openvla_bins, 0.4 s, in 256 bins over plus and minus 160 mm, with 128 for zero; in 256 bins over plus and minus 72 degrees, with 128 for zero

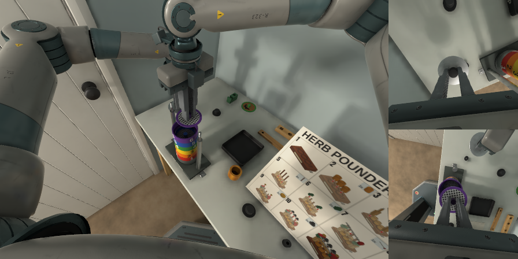R -16 -48 476, 1 61 79, 78 -50 38, 14. L -79 -120 733, 0 61 79, 33 75 -58, 25. Base. Head 8 52. Camera 621, 0 -61 -79

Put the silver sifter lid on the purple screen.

124 133 135 128 128 127 18 128 128 128 128 128 128 38 128 128 128 128 128
